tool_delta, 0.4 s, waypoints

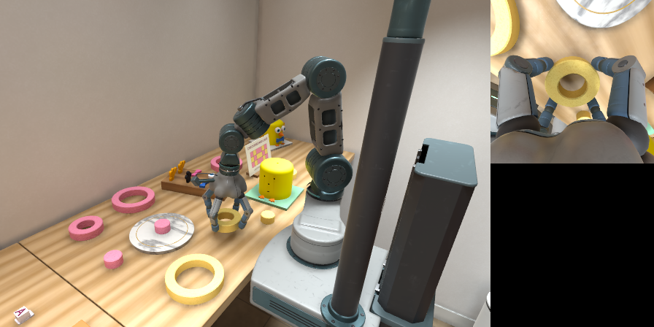R -45 543 793, -6 100 1, 48 2 88, 94, tips 0 -56 158, 57 0 158, 0 56 158, -56 0 158. Base. Camera 609, 1 41 91, 100 -3 0

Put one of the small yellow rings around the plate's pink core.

R630427485499500513485t500502500i497500500m500497500r503500500 B500500500
